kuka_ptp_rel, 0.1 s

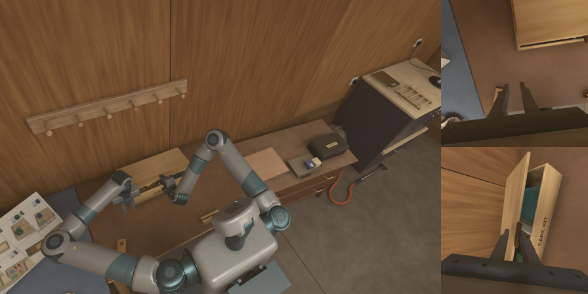R joints 106 -3 -134 117 -145 81 52, 634 30 162, 83 0 -56, -56 0 -83, 30. L joints 83 49 -86 114 89 -93 65, 537 255 175, -7 1 -100, 0 -100 -1, 30. Torso joints 750. Base. Camera -151 355 1537, 47 -42 -77, -51 -85 14

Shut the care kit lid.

R: PTP_REL {A1 -1.10, A2 -0.41, A3 -0.70, A4 -0.31, A5 -1.09, A6 0.99, A7 0.62}
R: GRIP(30.0)
